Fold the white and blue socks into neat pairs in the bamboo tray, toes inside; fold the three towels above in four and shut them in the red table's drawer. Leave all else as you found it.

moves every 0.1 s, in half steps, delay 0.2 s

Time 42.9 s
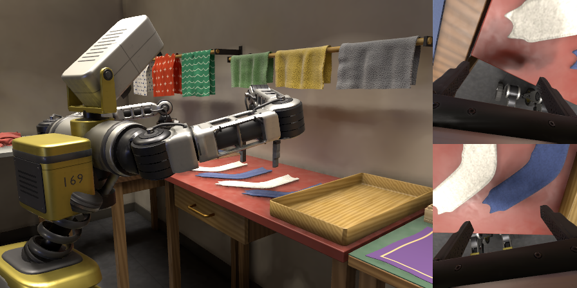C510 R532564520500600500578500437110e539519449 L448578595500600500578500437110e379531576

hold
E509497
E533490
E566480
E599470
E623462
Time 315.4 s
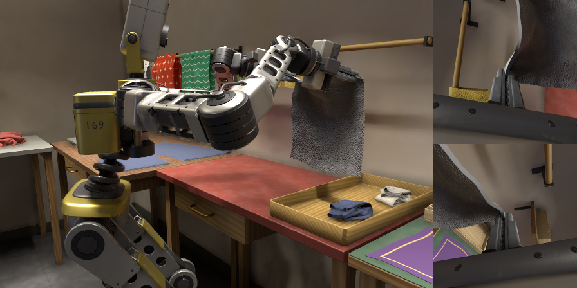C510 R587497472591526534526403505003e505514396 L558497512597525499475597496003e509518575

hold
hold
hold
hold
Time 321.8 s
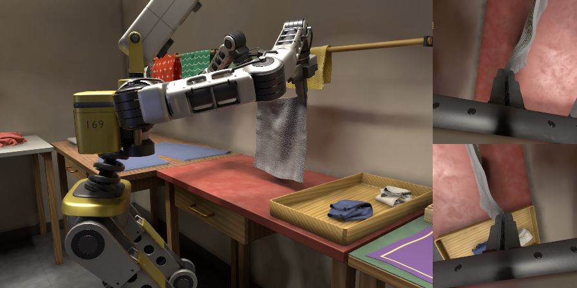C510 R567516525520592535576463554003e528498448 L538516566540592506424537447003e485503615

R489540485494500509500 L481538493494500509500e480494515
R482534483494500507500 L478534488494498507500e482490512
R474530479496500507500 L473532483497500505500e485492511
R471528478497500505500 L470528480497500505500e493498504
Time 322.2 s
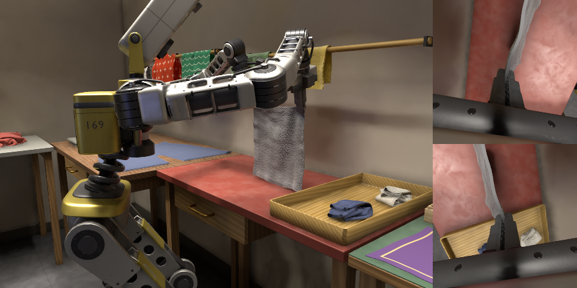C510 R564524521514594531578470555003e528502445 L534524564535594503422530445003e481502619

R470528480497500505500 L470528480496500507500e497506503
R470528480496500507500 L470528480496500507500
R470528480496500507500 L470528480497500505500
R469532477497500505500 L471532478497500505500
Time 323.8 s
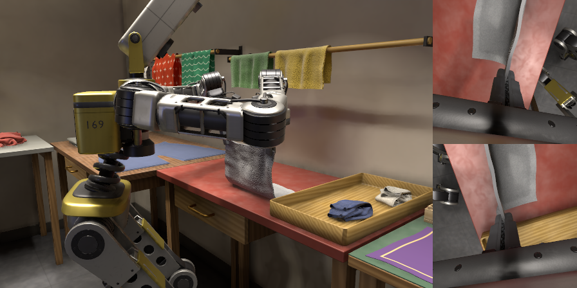C510 R537554502503597523581484557003e523520421 L507554545523597495419517443003e483513618

R471536478497500505500 L471536478497502503500e511516488
R481522487 L481522487e505504495
L493506496498500501500
hold
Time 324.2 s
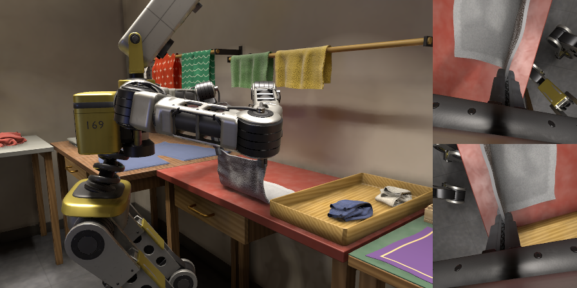C510 R532561498501598522581486557003e520523417 L501561541522597494419514444003e485516616

hold
hold
R500500500
hold
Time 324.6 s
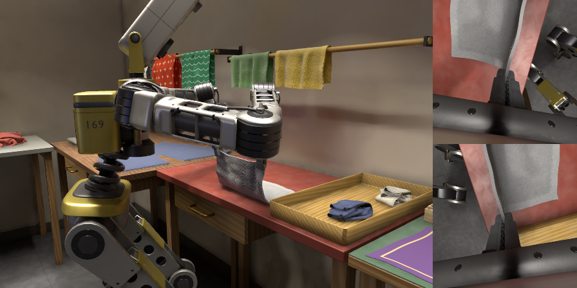C510 R532561498501598522581486557003e520523417 L501561541521597493419514443003e485516616

hold
hold
hold
hold
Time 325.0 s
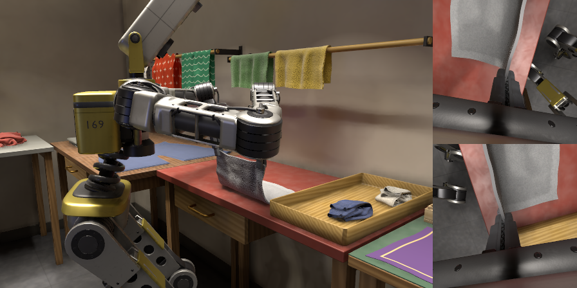C510 R532561498501598522581486557003e520523417 L501561541521597493419514443003e485516616

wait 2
R514498512497500503500 L515498512499500504500
R529494522497500505500 L529494522496500507500
R536492528494500507500 L534492527494500509500
R536494528494500507500 L534494527494500507500
R536504528494500509500 L536506528494500507500
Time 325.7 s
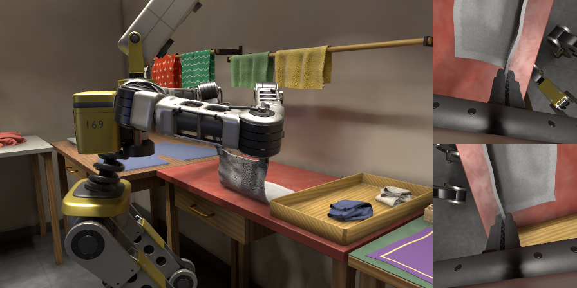C510 R535560501499598521581489557003e522523420 L505560544519598492419511443003e482516618

R537516526494500509500 L539518526494500509500
R539522526494502507500 L539522526496500507500
R537524526495502505500 L537524526496500507500
R531526523497500505500 L531524523494500507500
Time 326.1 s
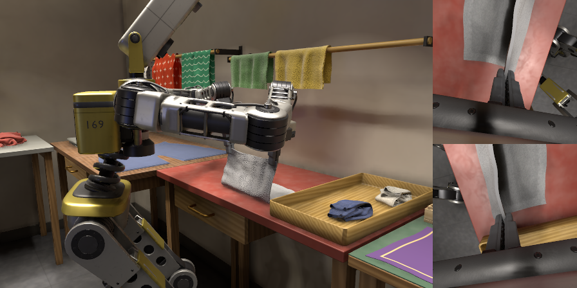C510 R543562507492598516582497558003e526522433 L513562550512598487418503443003e477517622

R525526517497500505500e506502533 L524526519495498505500
R523526514497500505500e505502530 L523526516497500503500
R523526516497500505500e504500532 L521526516497500505500
R521526516497500505500e502504532 L521526514497500505500
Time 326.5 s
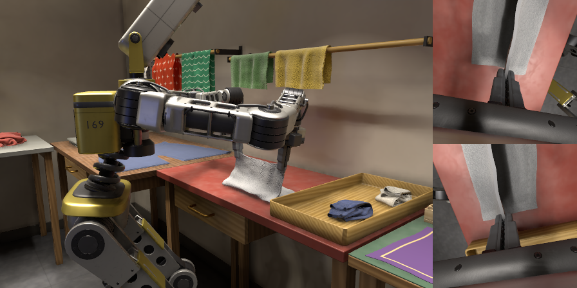C510 R550567512488598513582503557003e527523440 L520567555508598484418498442003e475520623

R521524516497500505500 L521526514497500505500
R519526513497500503500 L519526513497500505500
R516528510497500503500 L515528512
R514528510497500503500 L514528510497500503500
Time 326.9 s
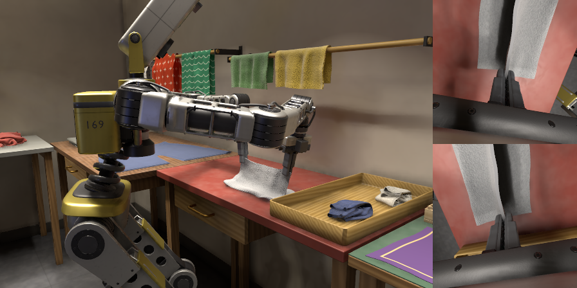C510 R554572515484598510582507557003e528524447 L524573558504598482418493443003e475522623

R514528510497500503500 L514526510497500503500
R516526510497500503500 L516526510497500503500
R514526510497500503500 L514526510497500503500
R510524509497500503500 L511524507497500503500
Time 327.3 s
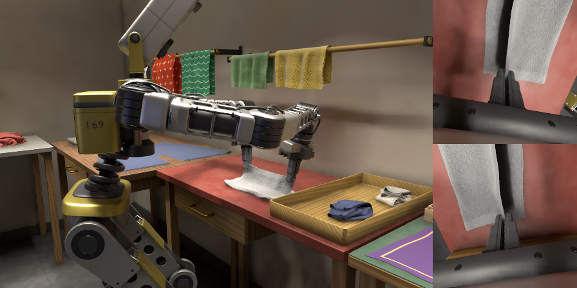C510 R558579517482598508581510557003e527526454 L527578560502598480418490443003e475525622

R509522506 L509522506
R509522504498500501500 L507522506500500502500
R507520504 L507520506499500504500
R503512503 L505512503
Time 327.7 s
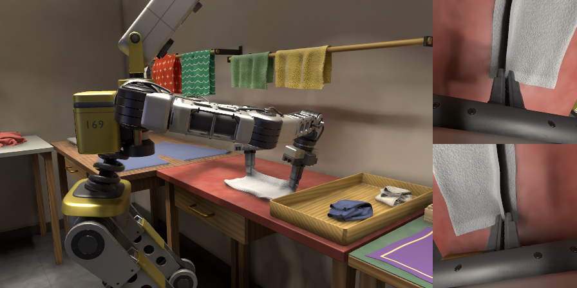C510 R560584519480598507581513557003e527527459 L530584562500598478419487443003e476527621

hold
hold
hold
R503502503502500500510 L501500502500500500510
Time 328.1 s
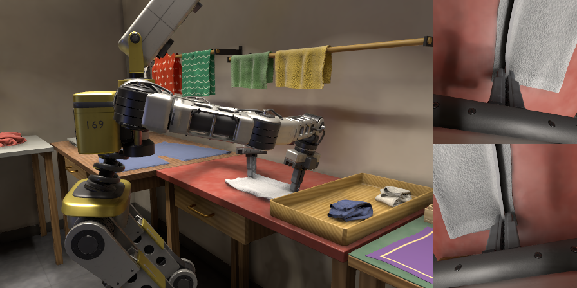C510 R561586519479598506581514557003e526528460 L531586562499598478419486443003e476528621

R505502503502500500515 L505500503500500498515
R505502505 L507502504
R505500505500500498508 L507502504500500498508
R507500504 L505500503
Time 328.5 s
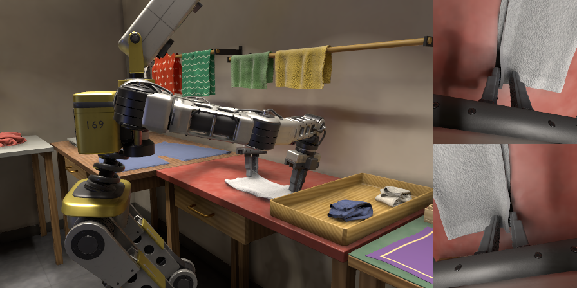C510 R561586520479598507581513557018e526528461 L531586563499598478419487443018e476528621

R507500504 L505500503
R511500507500500498500 L511500507502500499500
R514500510 L515502512
R518500511502500499500 L517502513500500498500
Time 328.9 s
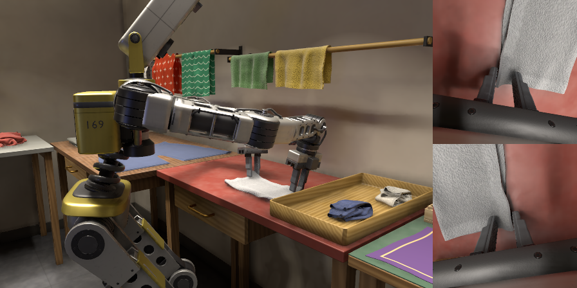C510 R563586521480598507581512557026e526528463 L533586564500598479419488443026e477528620

R517496513503500497500 L516496510501500496500
R511474507504500493500 L509474506504500493500
R503456503506500491500 L503454503506500491500
R500464498 L500462500506500493500e501478504
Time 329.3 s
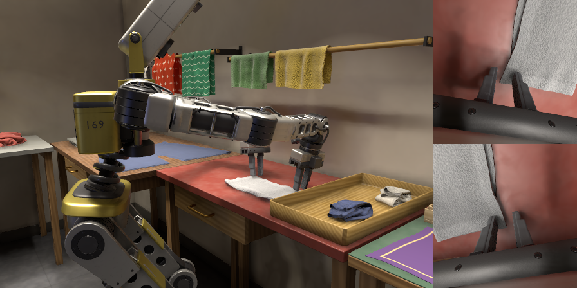C510 R566584523483598509581509558026e526526466 L536584566503598480418491443026e477527620

L500486500
R500500502500500500500
hold
R496500501500504498503 L500500500500502500503
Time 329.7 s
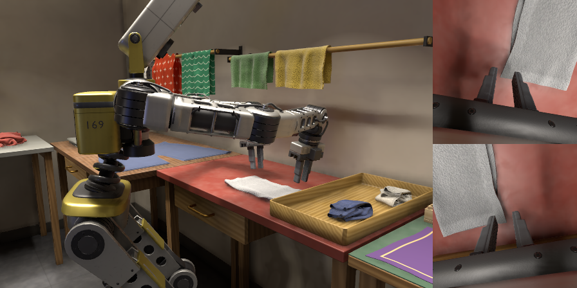C510 R566579523485598511581506558026e527525463 L536579566506598483418495443026e477524621

R474494506502516499500 L500494502500514500500
R450490510504530499500e505508448 L499488506502530499500
R437486513504536499500e504504445 L500486508503536497500
R434486514504538499500 L500486508502538499500
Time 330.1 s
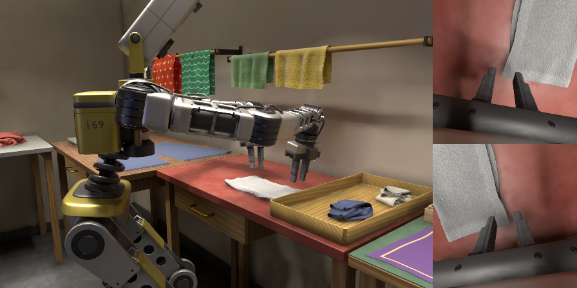C510 R563579524487598513586504551029e527526460 L536579567505598483414495449029e477524621

R436486515504538499500 L500486508502538499500
R437486513504538499504 L500486506503538497504
R437486513504538499500 L498486508503536497500
R437486513504538501500 L498486508502536499505
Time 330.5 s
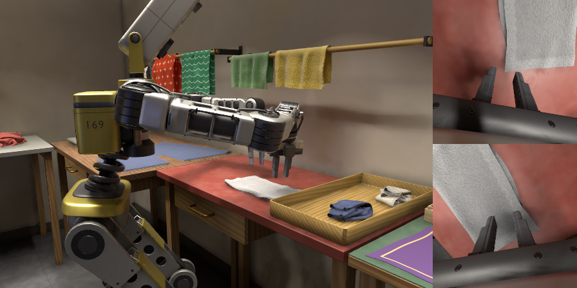C510 R547575527495598520598501522033e527527448 L536575569502599484402498478029e478522621

R437486513504538501500 L500486508502538499500
R439488513504538499500 L500488506502538499500
R449494520504536499500 L497494503502536499500
R462502527502534500504 L493502496502534499500
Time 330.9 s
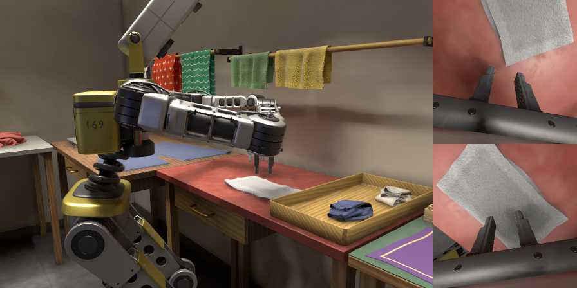C510 R534572530502597524600500494033e527529446 L536572570499599486400500506034e478521621

R468506529502532500500 L491506494502532499503
R468506527502532499500 L491506494502532499500
R468504527502534499500 L491504494502534499500e505496497
R468504529502534500500e499500537 L493504494502534499500e505494497
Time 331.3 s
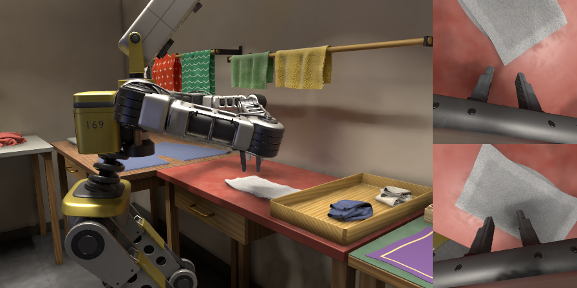C510 R526573536508597524595499470037e526531451 L534573569497599488405500531037e479521620

R468506529502534500500 L493504494502532499500
R470506527500534498503 L491506494502532500503
R468504527502534499500 L491506496500534500500
R468504527502532499500 L493506496500534498500
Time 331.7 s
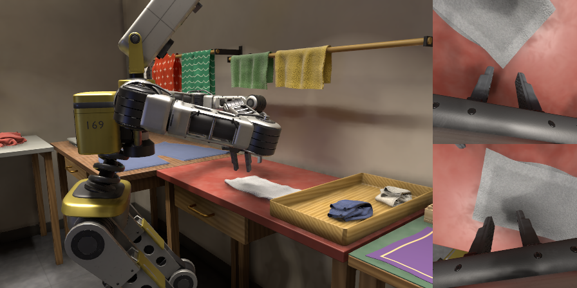C510 R519574542515596522585499447038e526531460 L533574568494599491415500553040e480521619

R468506527502532500500 L493506494502532499500
R468506527502534500500 L491504494502532499500
R468504527502534499500 L491504494502534500500
R469504523500530498500 L493504496502532500503
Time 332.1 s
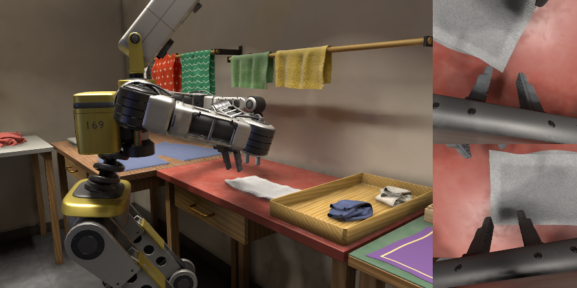C510 R513575548521596520569500428040e523534469 L531575567494600493431500572040e481521619

R482504514500520500503 L497504497500518500500
L498502500500506500500
hold
hold
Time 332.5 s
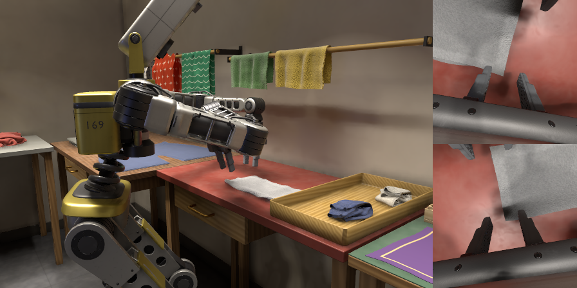C510 R509576551524596516557500418043e521535475 L530576566492600495443500582043e481522618

hold
hold
R504516499491500494500 L501516496490500491500
R509532498481500487497 L502534492481500485497
R510540501477500484500 L502542492477500484500
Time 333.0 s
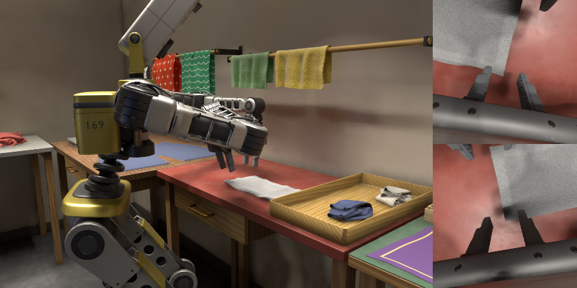C510 R509576551524596516557499418043e521535475 L530576566493600494443501582043e481521618

R513536499479500484500 L502538490479500486500
R507528498486500490500 L501530494486500490500
R502520499 L500522498
R500518500 L500518498
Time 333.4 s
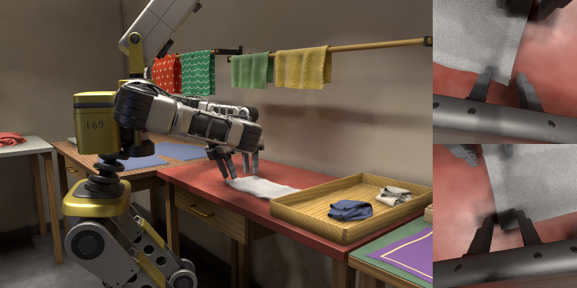C510 R511584551535594501556480420040e518534482 L530584564504598479444519580040e474526622

R500516498500500500495 L500516500500500500495
R500510498 L500510498
R503504497500500500491 L503504497500500500494
R503504495 L504504493e507494498
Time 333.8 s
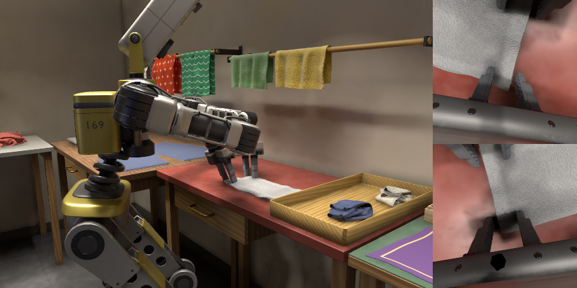C510 R511587550535594500556479420034e517536483 L530588564505597478444521580035e473528623

R506504493500500500494 L506502493500500500494
R506504493 L506504493
R506504493500500500494 L503502495500500500494
R506504493 L503502495
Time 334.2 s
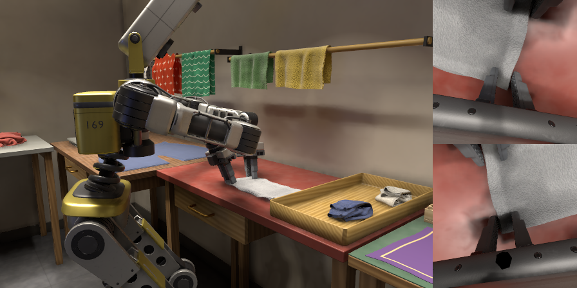C510 R512588550535594500556479420023e517536482 L531588563505597478444521580023e474527622

R504504493500500500493 L505502495500500500494
R504502493 L505502495
R506504493500500500495 L505502495500500500496
R506504493 L505502495
